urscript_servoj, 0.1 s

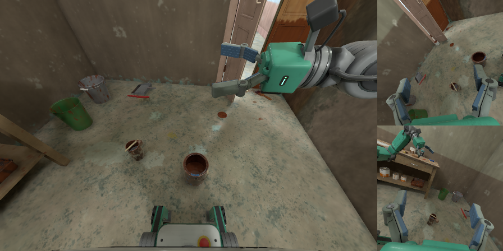R joints 130 56 60 140 122 -8 -23, 368 -53 912, 26 96 -10, 96 -25 15, 116. L joints -18 76 -110 129 113 77 -24, 352 420 955, 70 -51 -50, -71 -59 -39, 116. Torso joints 16. Base. Head 0 48. Camera 119 2 1018, 67 0 -75, 0 -100 0
servoj([2.2714, 0.9792, 1.0467, 2.4487, 2.1225, -0.1324, -0.3980]) # right
rq_move(0) # right
servoj([-0.3104, 1.3309, -1.9277, 2.2531, 1.9653, 1.3434, -0.4187]) # left
rq_move(0) # left
set_torso([0.016])
set_base([0.000, 0.000, 0.0000])
set_head([0.0024, 0.8391])

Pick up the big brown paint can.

servoj([2.2180, 0.9485, 1.0373, 2.4033, 1.9920, -0.0828, -0.2609]) # right
servoj([-0.3112, 1.3297, -1.9284, 2.2541, 1.9644, 1.3426, -0.4192]) # left
set_base([0.000, 0.000, -0.0001])
